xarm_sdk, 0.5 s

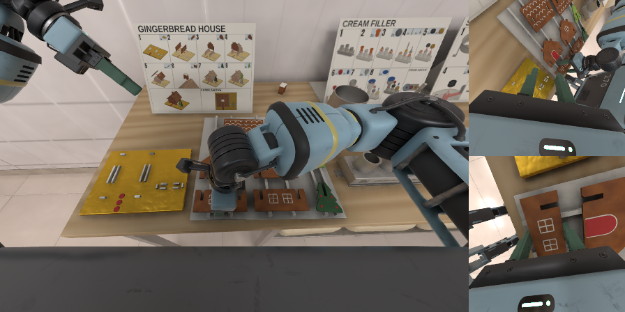R 340 41 25, 0 18 -98, 100 2 0, 59. L 519 224 237, -11 -63 -77, -78 -42 45, 36. Base. Head 0 54. Camera 191 0 431, 59 0 -81, 0 -100 0
right.set_servo_cartesian([339.8, 40.7, 25.1, 179.7, -10.2, 91.1])
right.set_gripper_position(455)
left.set_servo_cartesian([518.7, 224.0, 237.4, 149.5, -26.7, -46.9])
left.set_gripper_position(276)
base.move(0.0, 0.0, 0.0)
head.move(0.0, 54.1)

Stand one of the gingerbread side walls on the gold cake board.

right.set_servo_cartesian([342.4, 41.9, 49.3, 178.7, -10.7, 92.3])
right.set_gripper_position(377)
left.set_servo_cartesian([524.0, 194.4, 226.4, 147.3, -18.3, -51.7])
base.move(-0.1, 0.0, 0.0)
